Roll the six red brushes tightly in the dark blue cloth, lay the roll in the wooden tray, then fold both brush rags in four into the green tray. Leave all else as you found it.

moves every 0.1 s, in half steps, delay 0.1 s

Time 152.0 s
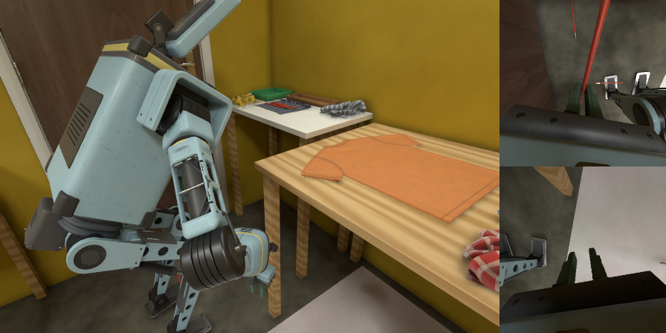C526 R496693395501600501586500449024e479589336 L403670534501600500533500406010e327604520

R500462500e496464498 L500462500e498462501
R500460500e496462498 L500460500e500462503
R499458498e497462497 L500458500e500462503
R499460498e497462497 L499460498e498464501
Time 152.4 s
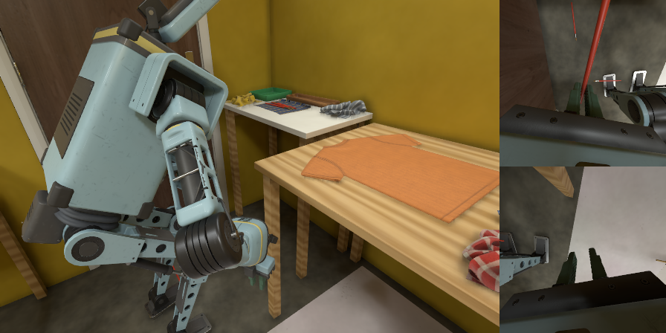C526 R496684395501600501586500449024e478581336 L403662534501600500533500406010e326595521

R499462498e497464497 L499462498e498464501
R499462498e496464498 L499462498e500464503
R500464500e496466498 L499464498498500501500e500464503
R500470500e494470502 L499470498e501466502
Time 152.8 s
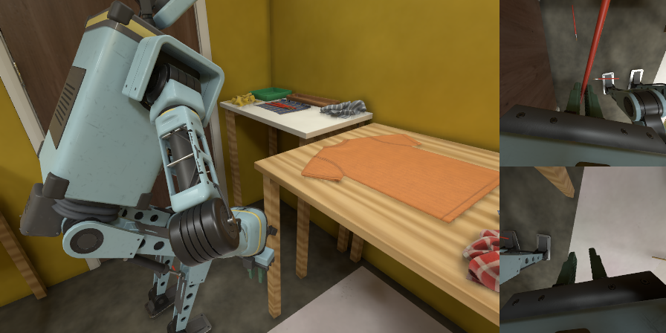C526 R495677394501600501586500449024e477575335 L403654534501600500533500406010e326589521

R499480498e494478502 L500480500e501472502
R499490498e496488501 L500490500e500484503
R497496500
L500498500
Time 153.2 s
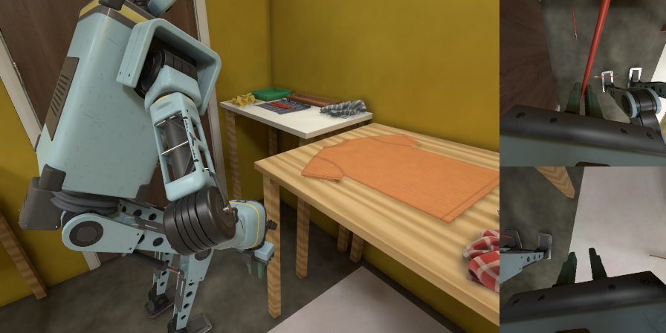C526 R495672394501600501586500449024e476570336 L402649534501600500533500406010e326583522

hold
hold
hold
B504500500
